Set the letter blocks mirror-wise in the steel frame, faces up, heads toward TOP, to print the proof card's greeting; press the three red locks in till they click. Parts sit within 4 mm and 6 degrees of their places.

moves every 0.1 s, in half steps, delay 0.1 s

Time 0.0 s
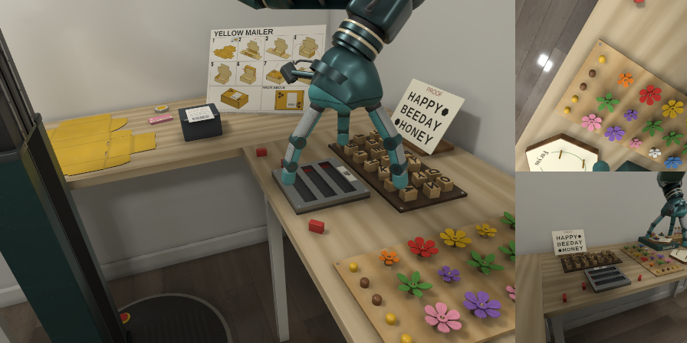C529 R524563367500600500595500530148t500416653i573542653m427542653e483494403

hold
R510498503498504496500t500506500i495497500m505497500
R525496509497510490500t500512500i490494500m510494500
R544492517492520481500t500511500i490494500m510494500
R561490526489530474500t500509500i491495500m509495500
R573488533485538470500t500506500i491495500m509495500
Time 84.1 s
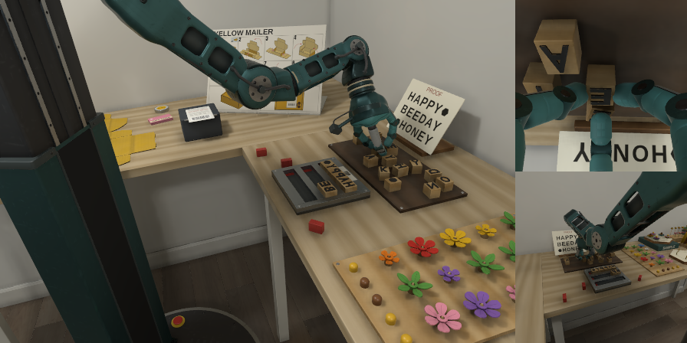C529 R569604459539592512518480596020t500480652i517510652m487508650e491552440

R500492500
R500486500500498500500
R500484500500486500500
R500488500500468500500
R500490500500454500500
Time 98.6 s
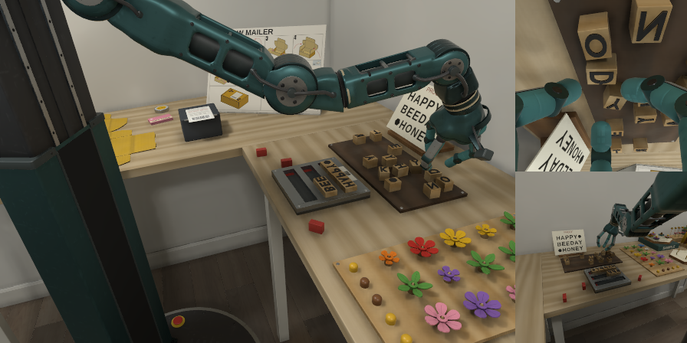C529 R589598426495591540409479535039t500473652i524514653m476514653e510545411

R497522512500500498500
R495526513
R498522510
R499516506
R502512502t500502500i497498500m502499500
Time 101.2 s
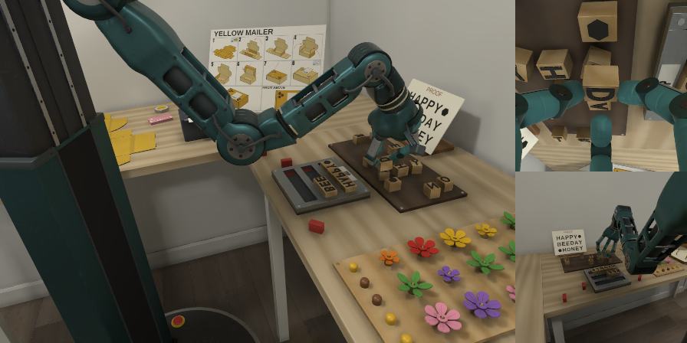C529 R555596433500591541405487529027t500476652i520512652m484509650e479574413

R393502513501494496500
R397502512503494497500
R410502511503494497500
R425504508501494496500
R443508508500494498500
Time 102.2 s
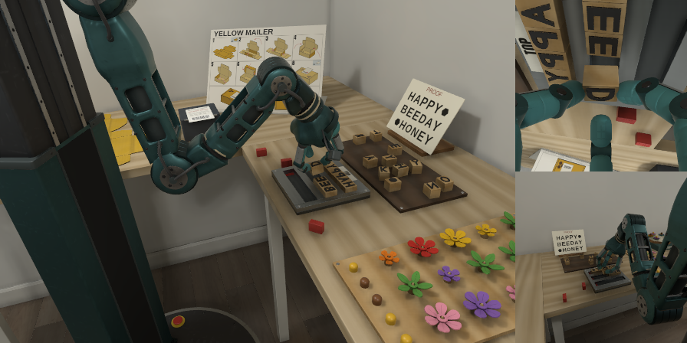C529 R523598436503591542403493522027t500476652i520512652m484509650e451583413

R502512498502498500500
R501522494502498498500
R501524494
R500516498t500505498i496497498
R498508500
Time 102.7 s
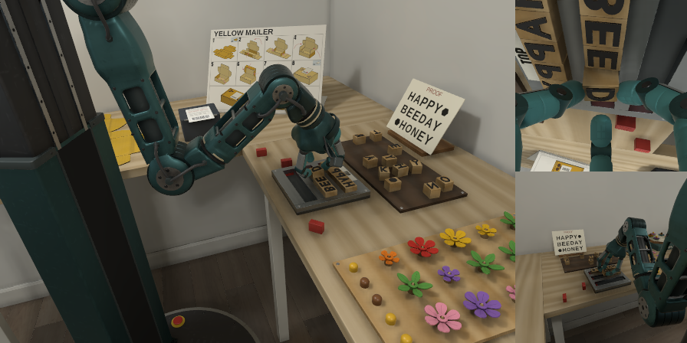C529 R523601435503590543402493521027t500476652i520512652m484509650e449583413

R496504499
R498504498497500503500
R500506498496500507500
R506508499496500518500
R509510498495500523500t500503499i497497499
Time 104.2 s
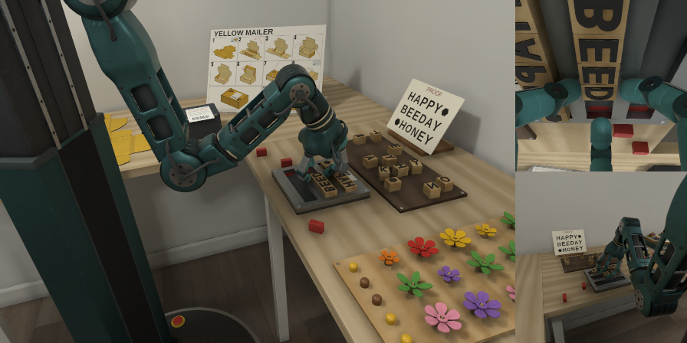C529 R524604435490591540404481521034t500472652i523513653m481511650e456582413

R500486500
R504474501t500501500i501500499m498501500
R511468505t500500501i501501500m497502501
R531474519500498500500m496502502
R550484532
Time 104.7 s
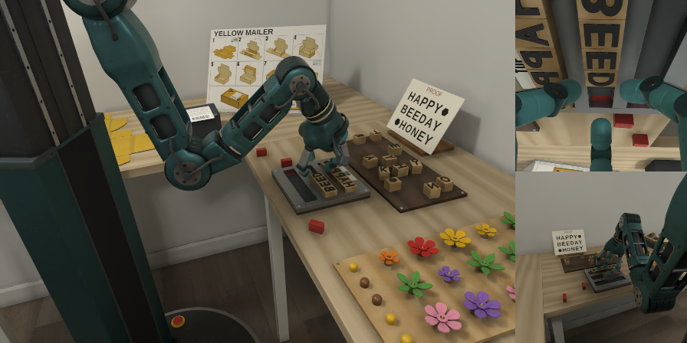C529 R525599436491591540404481521036t500473652i523513652m479512651e461581414

R568496544500498502500m498501501
R577500548500498502500
R581500551m499501500
R577500548498498500500
R569500542
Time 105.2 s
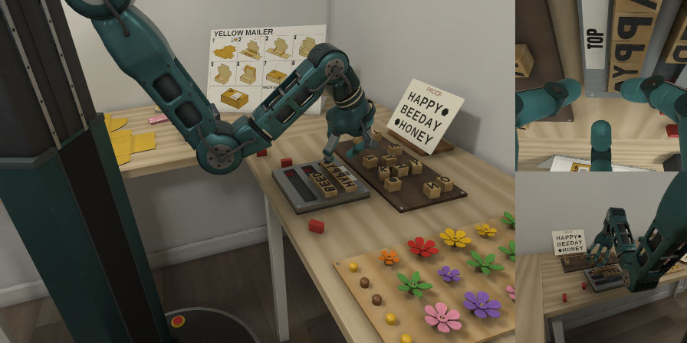C529 R543598447488591539404479520038t500472652i524514653m477514652e478574420

R556500535500498498500
R543500526
R531500519
R516498510
R505500503500500500500
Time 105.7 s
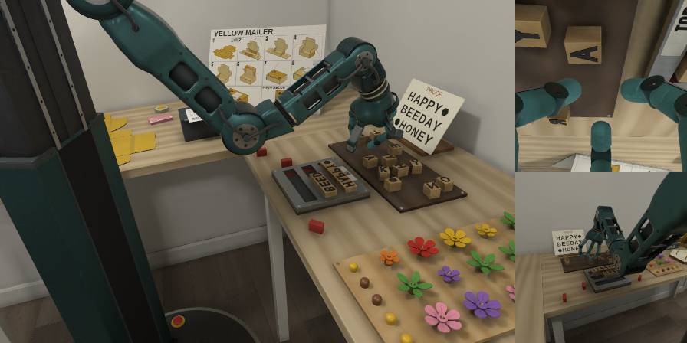C529 R555598455488591539404480518038t500472652i524514653m476514652e486568423

hold
hold
R504498493
R507498485
R513498476
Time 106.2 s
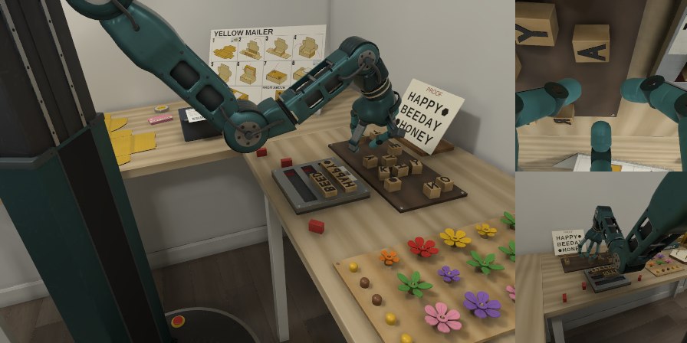C529 R556598454488591539404480518038t500472652i524514653m476514652e487568422

R517500469500498500500
R517500471
R511500478
hold
hold
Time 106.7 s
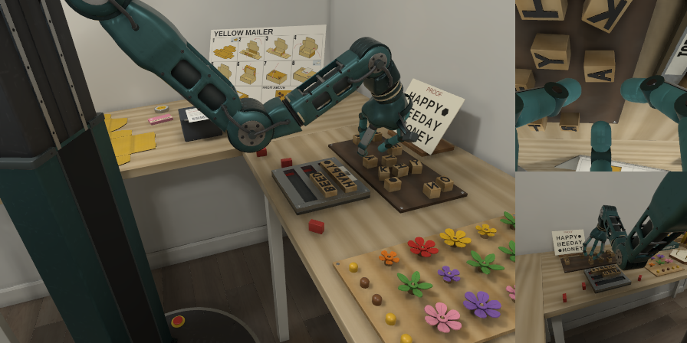C529 R559598448487591539404479517038t500472652i524514653m476514652e489567420

R500498500
hold
R500502500
R498512508
R497522514
R497526516
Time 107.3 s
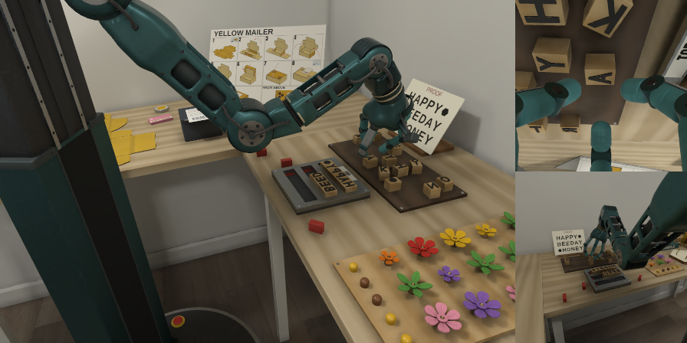C529 R559599449488591539404480517038t500472652i524514653m476514652e488567420

R495524511
R497518505
R500512500t500503500i497498500m502499500
R500506498t500505500i496498500m504498500
R500504498
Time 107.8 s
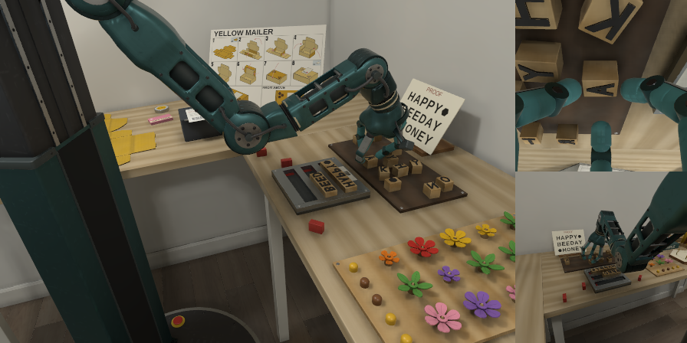C529 R559604451488591539404480517036t500474652i523513653m477513652e487568421

Rt500502499i497498499m502499499
Rt500503498i494497497m504498498
hold
Rt500505499i494496498m504498499
hold
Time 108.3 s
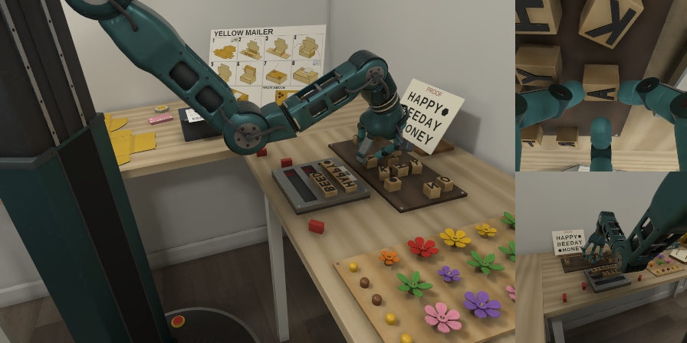C529 R559604450488591539404480517029t500476652i520512652m482510651e487568421

hold
R500492502
R500482502
R496468499500502498500
R489460495501502496500
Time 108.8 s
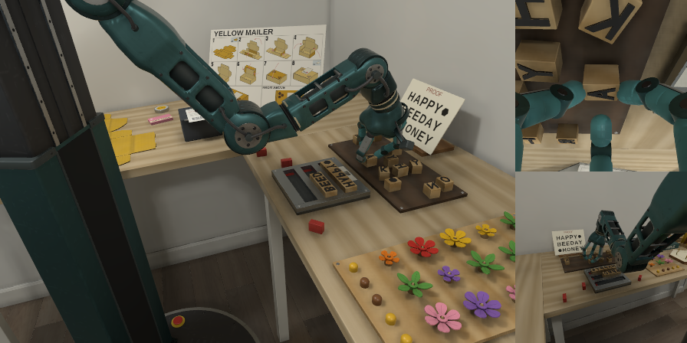C529 R559602451488591539404480517027t500477653i520512652m484509650e487568421

R463468490501502494500
R436482484501502494500
R416494481501502494500
R408498480503502495500
R407500477503502495500
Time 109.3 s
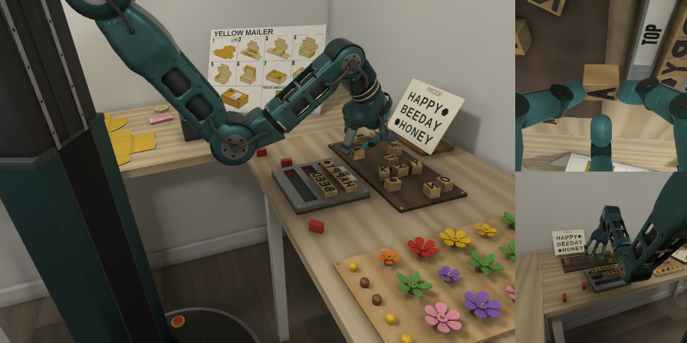C529 R545596447494591540403485519027t500477653i520512652m484509650e474576418

R411502478502502492500
R420502482501502494500
R432504485503502495500
R451506489503502497500
R467508493501500496500
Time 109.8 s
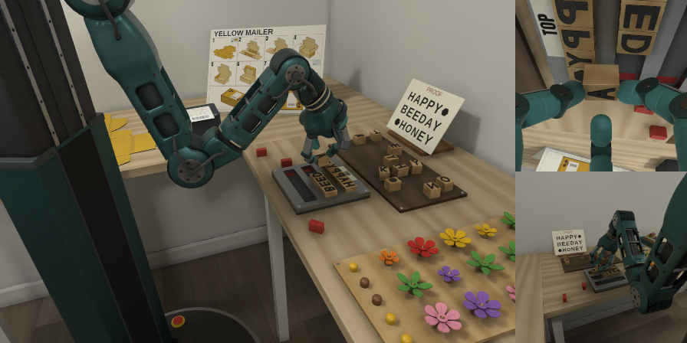C529 R525597442501591542403491522027t500477653i520512652m484509650e454583415

R483506494
hold
hold
hold
R502512500
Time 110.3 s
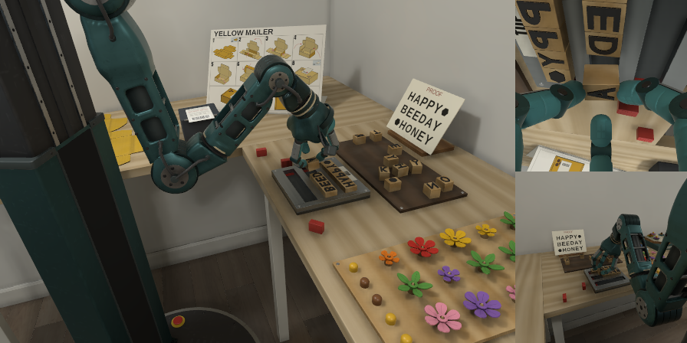C529 R522597442502591542403492521027t500477653i520512652m484509650e451583414

R502522498
R500524498
R500516498
R498510498
R496504499
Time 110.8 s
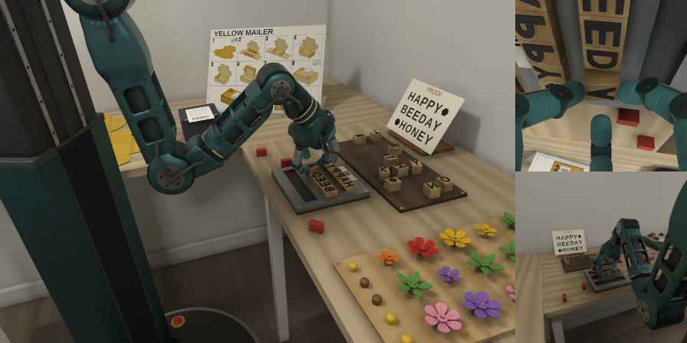C529 R522602441502591542403492521027t500477653i520512652m484509650e448583414

R496504499500500502500
R502506498498500508500
R507510497496500518500
R509510498495500523500t500503499i496498499
R506506499494500517500t500501500i499499500
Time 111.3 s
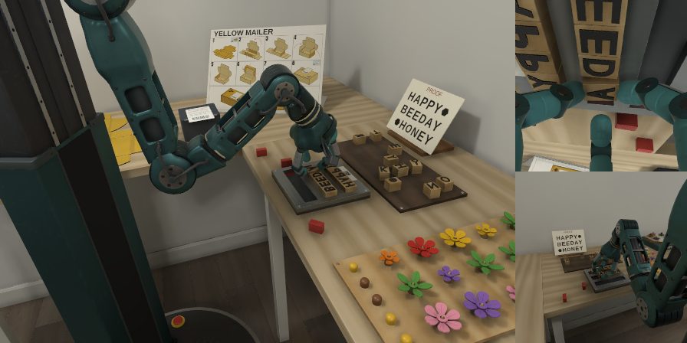C529 R522603441495591541404485522027t500476653i520512652m484509650e454583414

Rt500499500i501500500
R496500501t500499500i501501500m499501500
R496500501t500498499i502501499m498501500
Rt500498499m497502500
Rt500498500i503501500m497502500
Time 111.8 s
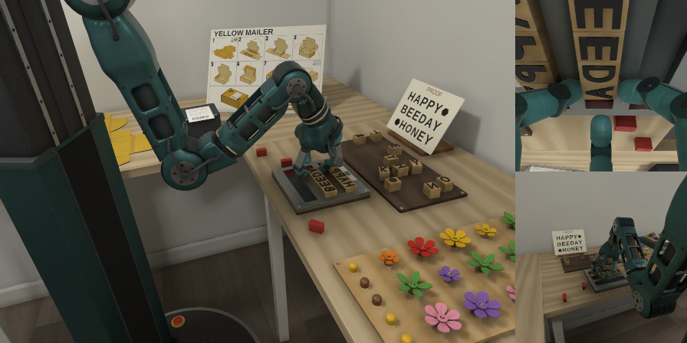C529 R522604441490592539404480522031t500473653i522513652m483510650e455582415

Rt500498500
hold
R500498500
R500494500
R502486500
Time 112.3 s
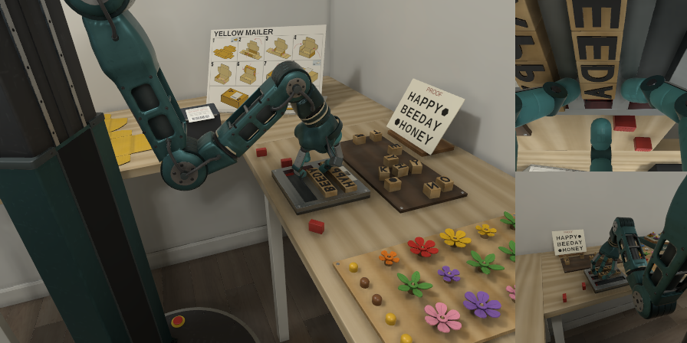C529 R522604441490592539404480522036t500471652i524514653m480511650e456582415

R504474501t500501500m498501501
R512466501500502500500m497502501
R536474504m497502502
R562486508m497502501
R582496510m498501501
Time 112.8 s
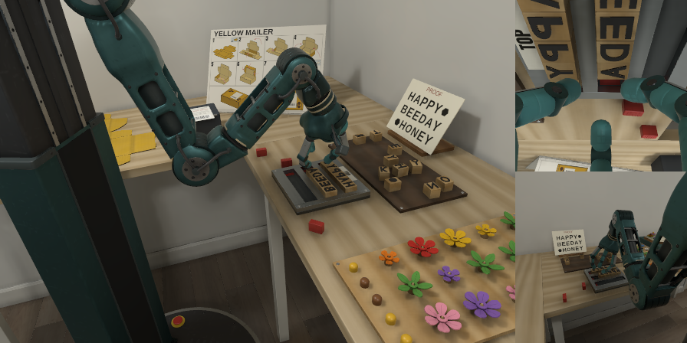C529 R529598442490592539405480523038t500472652i524514653m477513652e465580416

R594498511500502500500
R598500511
R598500511500502500500
R596500511500502500500
R592500510
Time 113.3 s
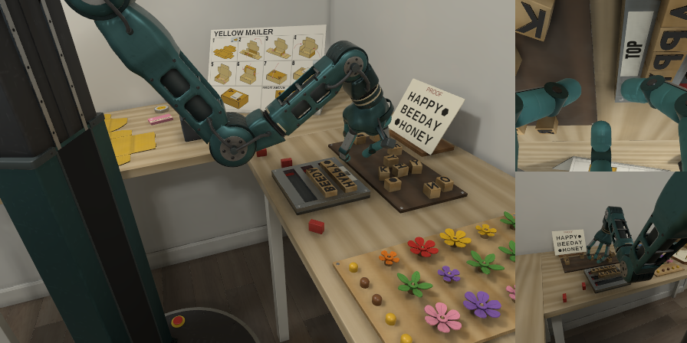C529 R553598445489591539405479524038t500472652i524514653m476514652e484570418

R582500510500504498500
R570500507
R552500505
R536500504
R520500502
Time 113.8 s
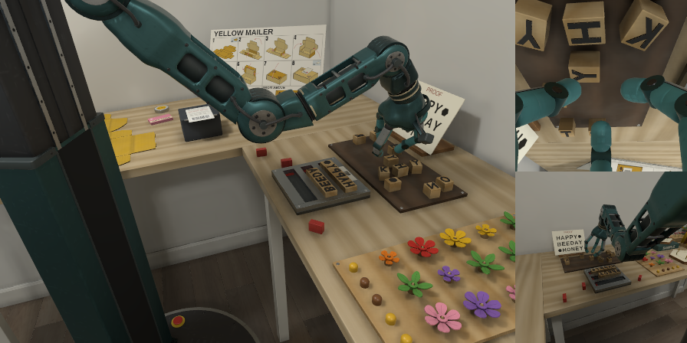C529 R569598446490591540405479525038t500472652i524514653m476514652e496561420

hold
hold
hold
R503512507500502500500
R505524513
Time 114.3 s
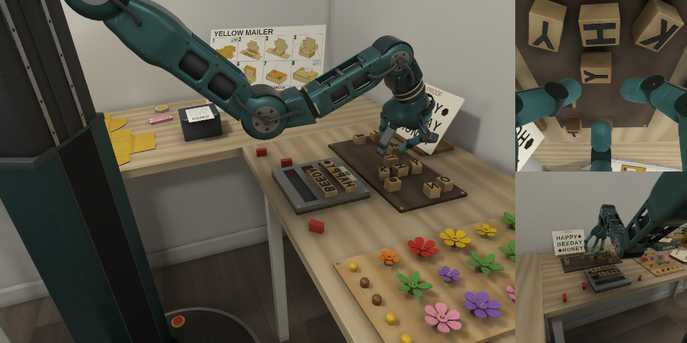C529 R571598447491591540406480526038t500472652i524514653m476514652e496560420

R503528515500502500500
R502522511
R499516504
R500512500t500502500i497498500m502499500
Rt500505500i496498500m504498500
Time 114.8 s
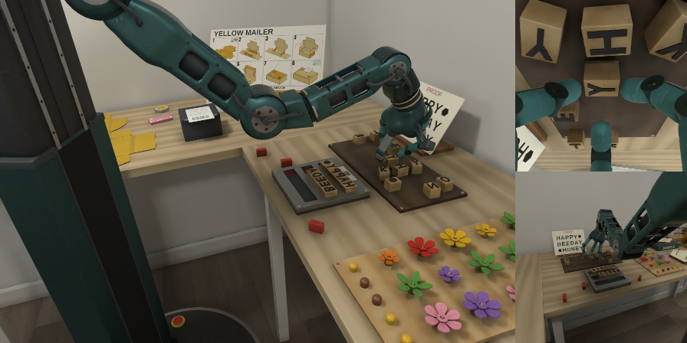C529 R571604449491591540406479526038t500473652i524514653m476514652e496561421

R500504500
Rt500503499i496497498m504498498
Rt500503498i494497497m505497498
Rt500504498i493496497m505497498
Rt500505499i494497498
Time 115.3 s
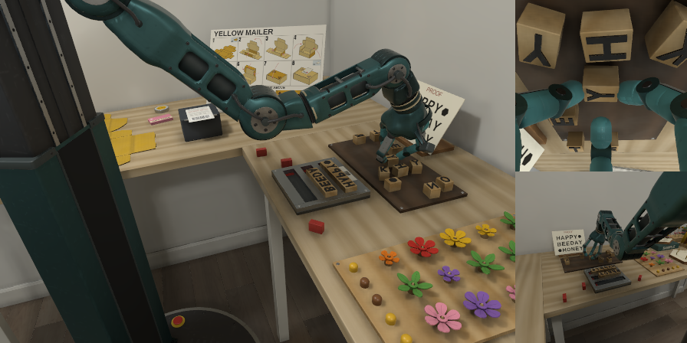C529 R571604449491591540406480526028t500476652i520512652m483510651e496561421

hold
hold
R500490500
R500480500
R496466499500500498500
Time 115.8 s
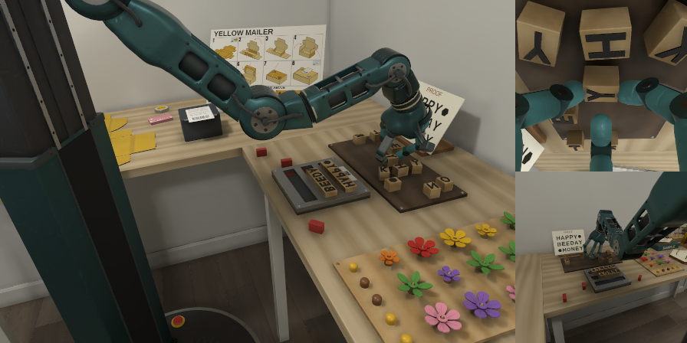C529 R571602449492591540406480526026t500476652i520512652m485509650e496561421

R484462498
R457468499501498496500
R431482499501498494500
R409494496501498494500
R400500496501498494500
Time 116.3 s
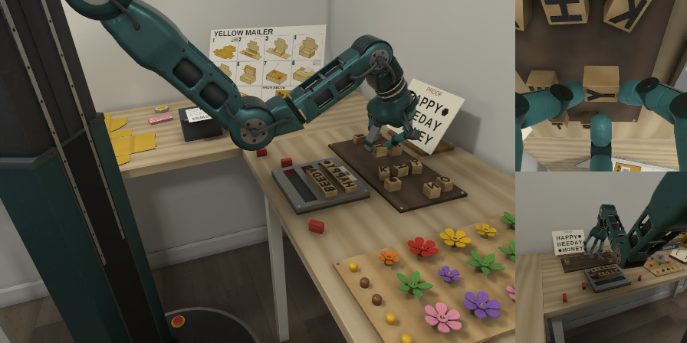C529 R559596449495591540405484526026t500476652i520512652m485509650e486569420

R398502496501496494500
R398502496503496497500
R398500496503498497500
R401500494501498496500
R413502497501498494500
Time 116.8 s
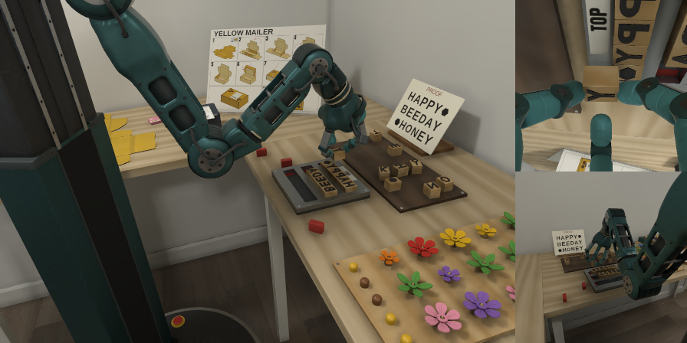C529 R533596448500591542404489524026t500476652i520512652m485509650e464580417

R429504497
R447506499503498497500
R464508498
R480506500500498498500
hold
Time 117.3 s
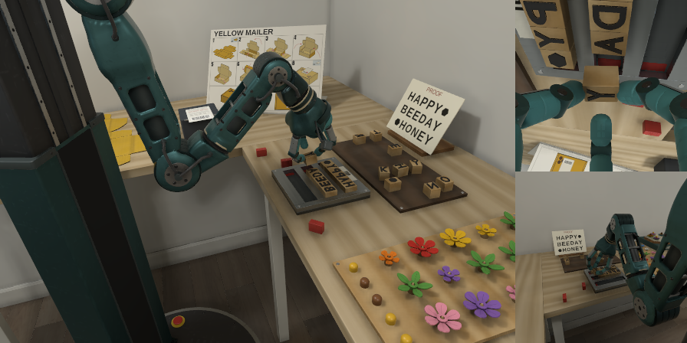C529 R520597447502590543403492523026t500476652i520512652m485509650e450583415

hold
hold
R502514498
R503524497
R501524496
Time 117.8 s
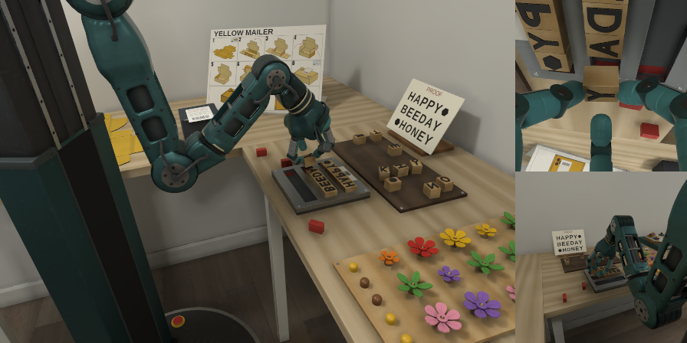C529 R521600447502590543403492522026t500476652i520512652m485509650e449583415

R500516498
R498510498
R497504497
R498504498500500502500
R502506498498500508500
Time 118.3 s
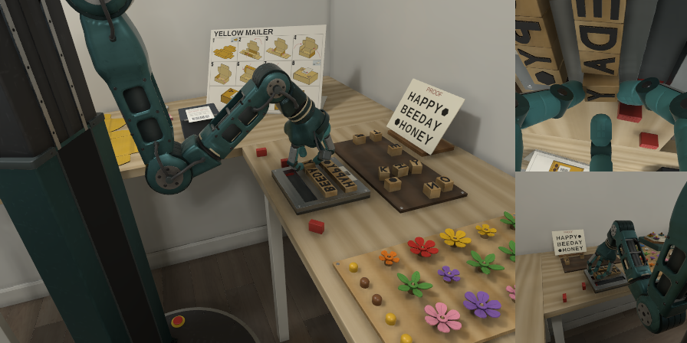C529 R520602446502591542403492522026t500476652i520512652m485509650e447584414

R507510497496500518500t500505498i496497499
R509510498495500523500t500504498i497498499
R506506499494500517500t500501500i499499500
R500502500t500499500i500500499m499500500
R496500501t500498500i501500499m499501500
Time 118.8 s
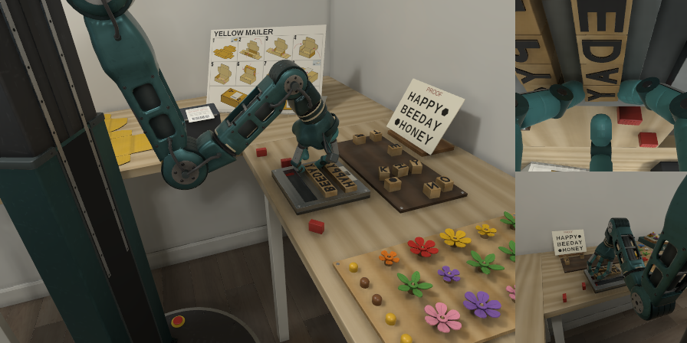C529 R521604446490591539405480523028t500476653i521512653m485509650e455582416

Rt500498500i501501499m498501500
R498500502t500498500i502501500m497502500
Rt500498500
hold
Rt500498500
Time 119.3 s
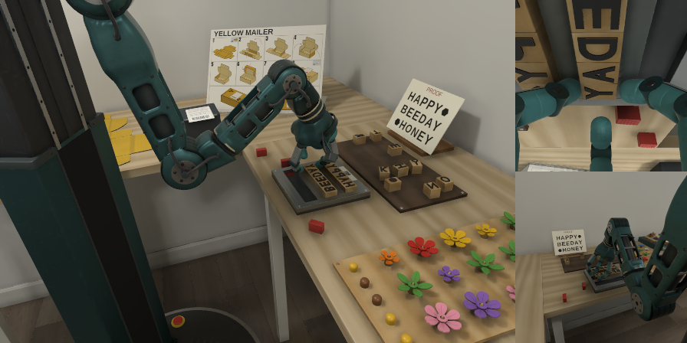C529 R521604446490592539405480523034t500472652i523513652m481511650e454582416

hold
R500494500
R502486500
R504474499t500501500m498501501
R511466494t500501500i501501500m497502501
R533472481m496502502
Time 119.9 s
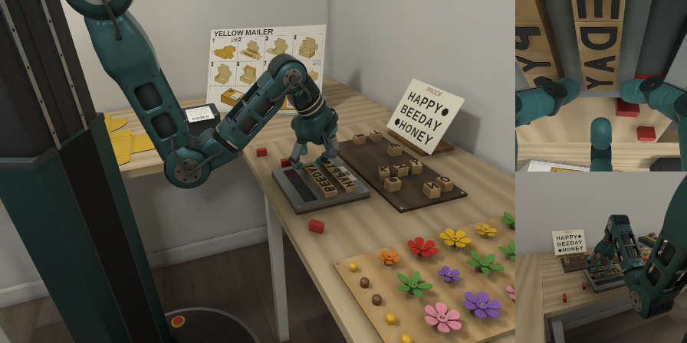C529 R522600446491592539405480523035t500472653i523513652m480512651e458582416

R556484467m497502501
R575496455
R585500451m498501501
R587500450
R585500449500502500500
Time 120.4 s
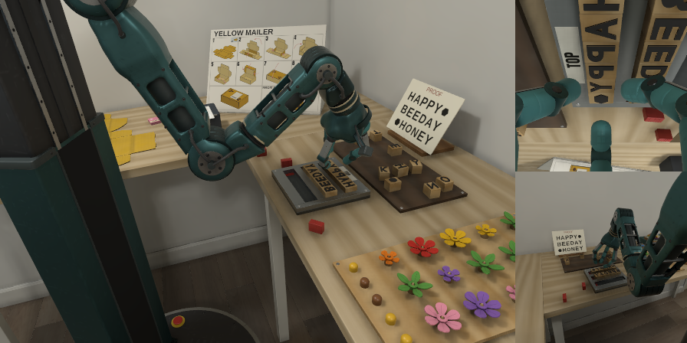C529 R540598435490591539405480522038t500472653i524514652m476514652e473577414

R585500449
R583500451
R575500457
R562500462
R547500472
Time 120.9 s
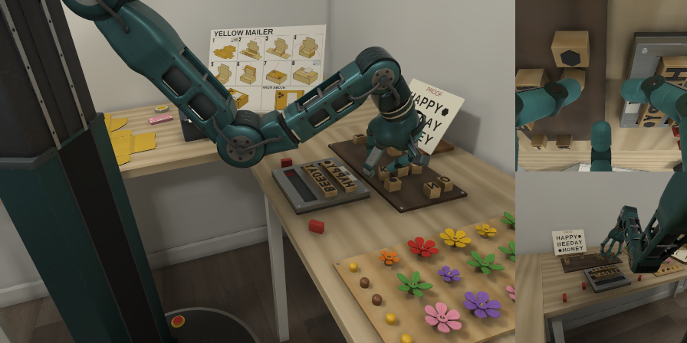C529 R560598423490591540405479523039t500472653i524514652m476514653e488568409

R533500481
R519500490
hold
hold
hold
R496510507
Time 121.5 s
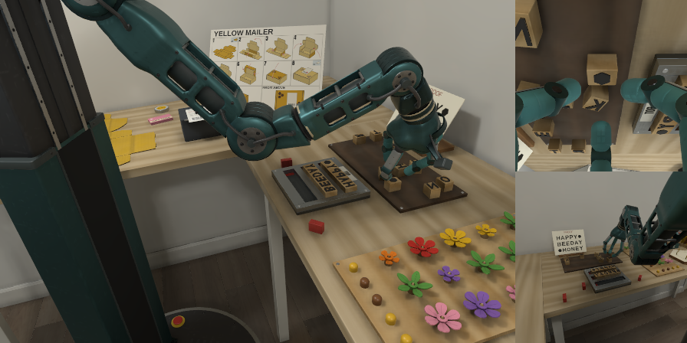C529 R564598421490591539405480523039t500472653i524514652m476514653e492565408

R495522515
R495526515
R498524510
R499518506
R500512502t500503500i498499501m503498500
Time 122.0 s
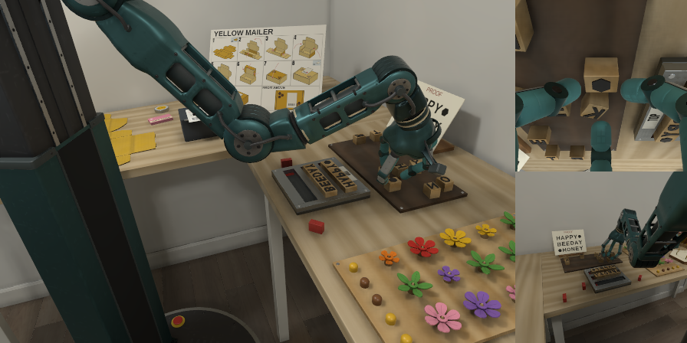C529 R564603423490591539405480523039t500472653i524514652m476514653e490567409

R500506500t500505500i497498501m504497500
Ri496498500
Rt500503499i496498498m504498498
R500500500t500504498i494497497m506497497
hold
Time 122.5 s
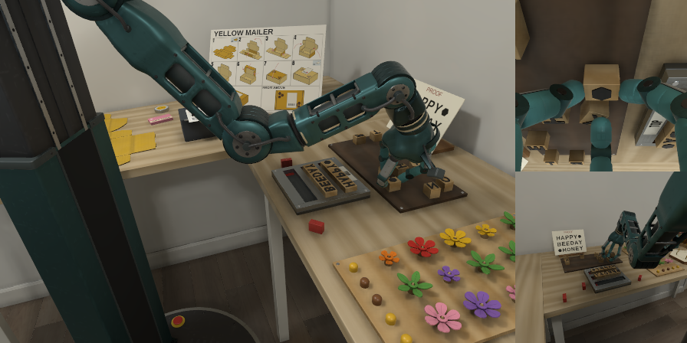C529 R564604423490591539405480523030t500476652i521512652m481511652e489567409

Rt500505498m504498499
R500500500
hold
R500498500t500504499
R500492500
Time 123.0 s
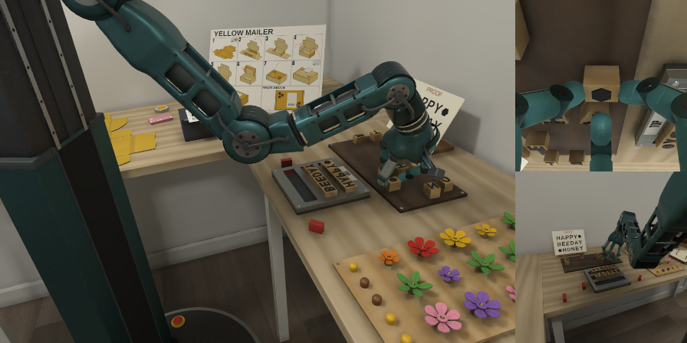C529 R564604423490591539405480523026t500477652i521512652m485508650e489567409

R500482500
R496468499
R488460497500500498500
R464468496501500496500
R436482492501500496500
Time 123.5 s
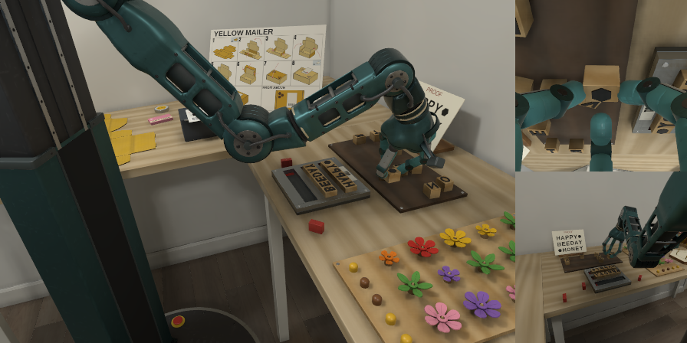C529 R561597423492591540405481523026t500477652i521512652m486508650e488568409

R414492489503500495500
R406496488503498495500
R405500487501498494500
R405502487501498494500
R405502487503498495500
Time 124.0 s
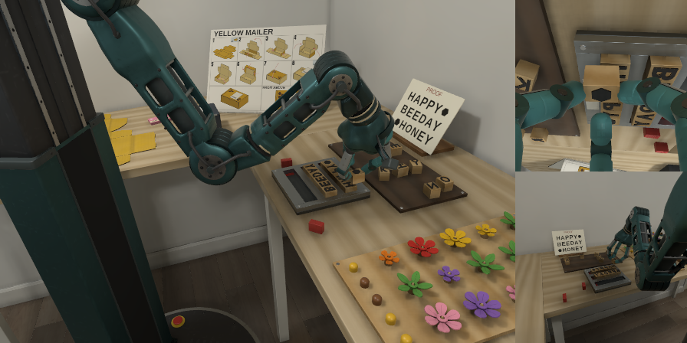C529 R538596420497591541403487523026t500477652i521512652m486508650e468578408

R408502490503498497500
R420502491501500496500
R434502492501500496500
R450506493501498496500
R464508496502498498500
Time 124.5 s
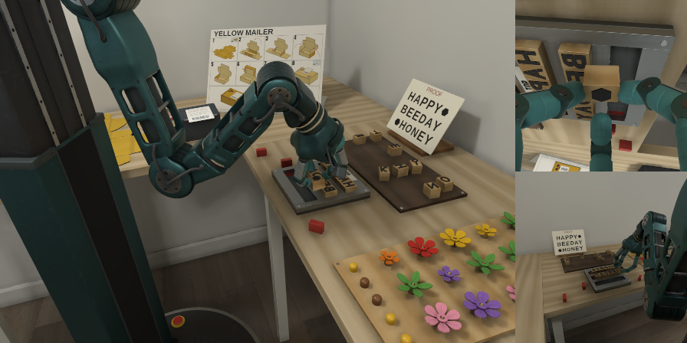C529 R519596418501591542403491522026t500477652i521512652m486508650e450583409

R482506498
hold
hold
hold
R500500500
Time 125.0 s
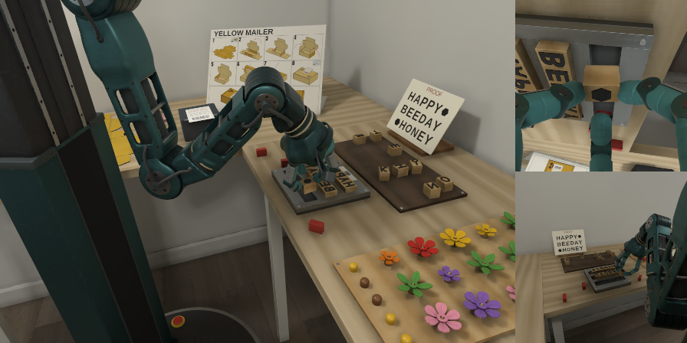C529 R516597417501590543403491522026t500477652i521512652m486508650e448584410

R500508498
R503520497500500498500
R503524497
R500520498
R498512500
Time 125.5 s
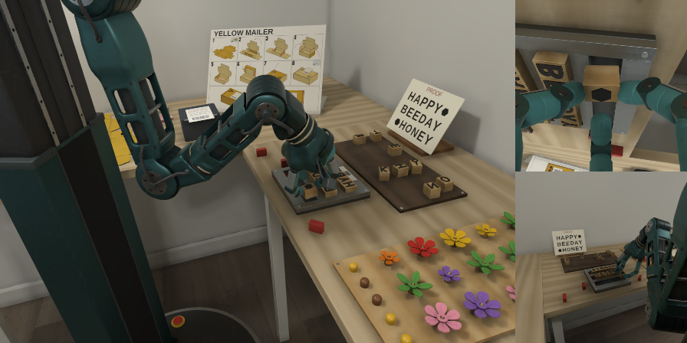C529 R517601417502590543403492521026t500477652i521512652m486508650e445584410

R496506499498502498500
R497504497498502500500
R500506498499500506500
R504508499497500514500
R509510498495500521500
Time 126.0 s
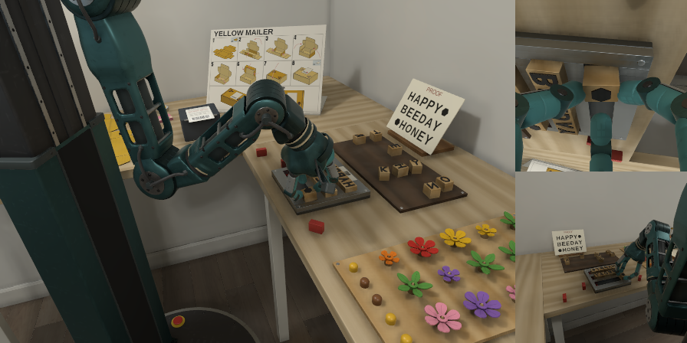C529 R516603417499591542403489522026t500477652i521512652m486508650e446584410

R509508498495500521500t500502499i498498500
R504504499t500501500i500500501
R498500502t500499500i501500500m499501500
Rt500498500i501501499m498501500
Rt500497500i502501499m497502500
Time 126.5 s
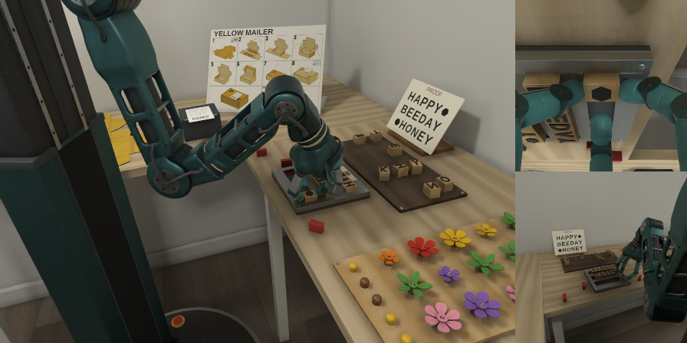C529 R517604416490591540405480523028t500475653i522513652m485509650e451583409

Rt500498500
Rt500498500i501500500m498501500
hold
hold
R500494500
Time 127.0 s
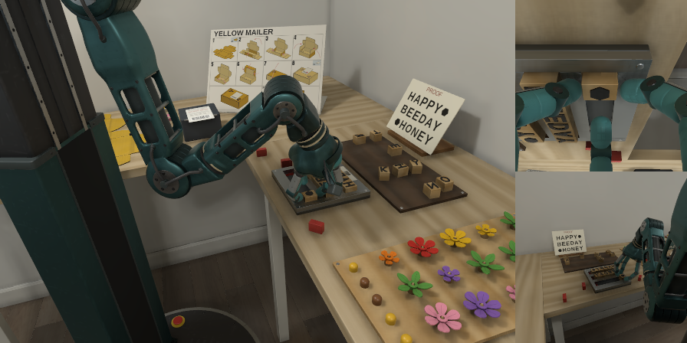C529 R517604416490591540405480522033t500473652i523513652m482510650e451583409

R500486500
R503474503m497502501
R511468505i501500501m495503502
R536472512498498500500m495503502
R561484520
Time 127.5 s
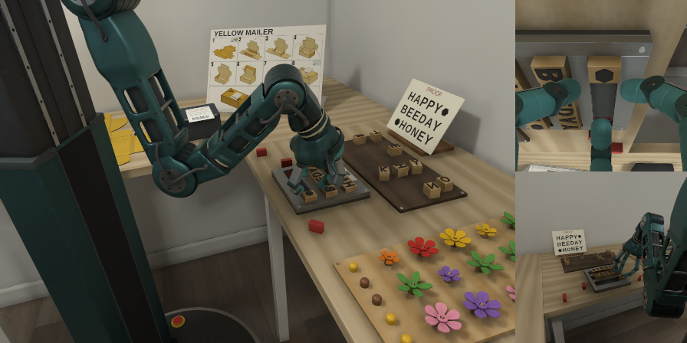C529 R520598417490591539405480522037t500472652i524514653m478513652e457582409

R582494528m498501501
R590500530
R594502531500500500500
R594500531
R594500531
